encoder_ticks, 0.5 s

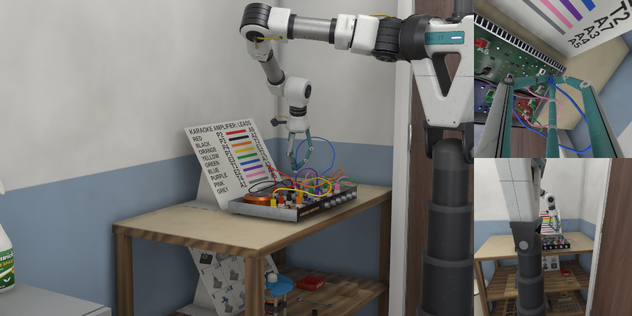R joints 106 46 111 109 -79 -38 1, -76 -680 953, -23 -25 -94, -92 -27 30, 4, tips 0 -18 199, 4 1 200, -4 1 200. Torso joints 496. Base. Camera 1673 1066 1345, -64 -76 -15, -76 64 0
3250,2572,3314,3288,1150,1620,2062,4,0,-18,199,4,1,200,-4,1,200,496,0,0,2048

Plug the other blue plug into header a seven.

3219,2618,3387,3239,1155,1658,2080,13,0,-7,196,-14,-8,192,14,-8,192,496,0,0,2048
